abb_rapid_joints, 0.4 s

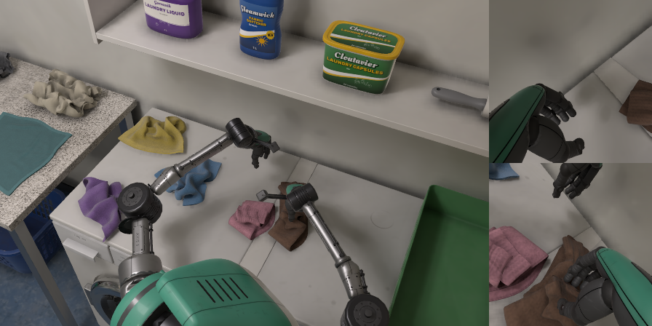R joints 118 -4 -85 63 77 -67 33, 614 191 900, 0 0 -100, 80 61 0, 26, tips 15 26 124, 21 67 125, 4 67 125, -12 67 121, -28 70 109. L joints 115 58 -76 78 70 -77 33, 689 377 935, 1 -1 -100, -98 -22 0, 34, tips 14 -22 124, 21 -72 125, 4 -72 126, -12 -72 122, -28 -75 109. Torso joints 101. Base. Camera -160 -311 2066, 52 46 -72, 67 -74 0
T_ROB_R: MoveAbsJ [118.5,-3.8,-84.7,63.0,76.8,-66.6,33.0], vmax, fine, tool0;
T_ROB_R: g_MoveTo 26.3;
T_ROB_R: Set_thumb [15.2,25.9,124.2];
T_ROB_R: Set_index [21.0,67.1,125.3];
T_ROB_R: Set_middle [3.9,67.4,125.1];
T_ROB_R: Set_ring [-12.3,67.5,121.5];
T_ROB_R: Set_little [-27.7,70.1,109.3];
T_ROB_L: MoveAbsJ [115.4,57.7,-76.2,78.2,69.7,-77.3,32.5], vmax, fine, tool0;
T_ROB_L: g_MoveTo 34.5;
T_ROB_L: Set_thumb [14.5,-22.2,124.4];
T_ROB_L: Set_index [20.9,-71.5,125.3];
T_ROB_L: Set_middle [4.2,-71.8,125.7];
T_ROB_L: Set_ring [-12.3,-72.5,121.6];
T_ROB_L: Set_little [-27.8,-74.6,109.4];
Set_torso [101.2];
Set_base [0.0,0.0,0.0];

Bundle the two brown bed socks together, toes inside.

T_ROB_R: MoveAbsJ [122.6,1.3,-84.6,67.6,81.7,-67.4,31.0], vmax, fine, tool0;
T_ROB_R: g_MoveTo 26.1;
T_ROB_R: Set_thumb [15.2,26.1,124.2];
T_ROB_R: Set_index [21.1,67.8,125.4];
T_ROB_R: Set_middle [3.9,67.3,125.1];
T_ROB_R: Set_ring [-12.4,67.2,121.5];
T_ROB_R: Set_little [-27.2,69.8,109.6];
T_ROB_L: MoveAbsJ [116.0,51.1,-78.3,79.0,62.4,-83.0,49.6], vmax, fine, tool0;
T_ROB_L: g_MoveTo 35.0;
T_ROB_L: Set_thumb [14.6,-21.8,124.4];
T_ROB_L: Set_index [20.9,-71.7,125.3];
T_ROB_L: Set_middle [4.2,-72.0,125.7];
T_ROB_L: Set_ring [-12.2,-72.7,121.6];
T_ROB_L: Set_little [-27.8,-74.9,109.4];
Set_torso [100.3];
Set_base [0.1,-0.1,0.0];
